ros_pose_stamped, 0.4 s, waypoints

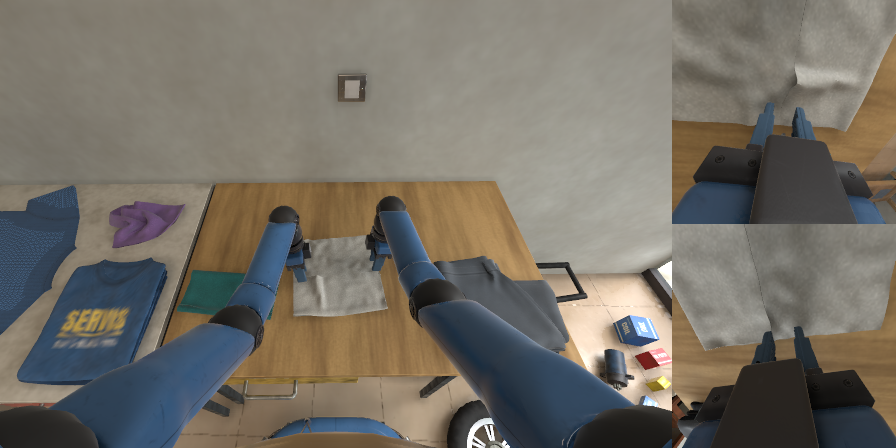R 603 -127 829, -14 9 -99, 99 10 -13, 29. L 564 106 829, -17 -13 -98, -98 -9 18, 29. Base. Head 0 52. Camera 106 0 1656, 62 0 -79, 0 -100 0
right_pose: {position: {x: 0.6031, y: -0.1266, z: 0.8289}, orientation: {x: -0.671, y: -0.737, z: 0.011, w: 0.083}}
right_gripper: {position: 0.0295}
left_pose: {position: {x: 0.5636, y: 0.1061, z: 0.8287}, orientation: {x: 0.738, y: -0.666, z: -0.019, w: 0.105}}
left_gripper: {position: 0.0286}
base: {forward: 0.0000, left: 0.0000, turn_left: 0.000}
head: {pan: -0.001, tilt: 0.902}

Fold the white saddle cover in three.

right_pose: {position: {x: 0.6180, y: -0.1247, z: 0.8321}, orientation: {x: -0.671, y: -0.740, z: -0.014, w: 0.042}}
right_gripper: {position: 0.0340}
left_pose: {position: {x: 0.5848, y: 0.1081, z: 0.8332}, orientation: {x: 0.740, y: -0.668, z: -0.011, w: 0.079}}
left_gripper: {position: 0.0345}
base: {forward: -0.0001, left: 0.0000, turn_left: 0.000}
head: {pan: -0.003, tilt: 0.903}
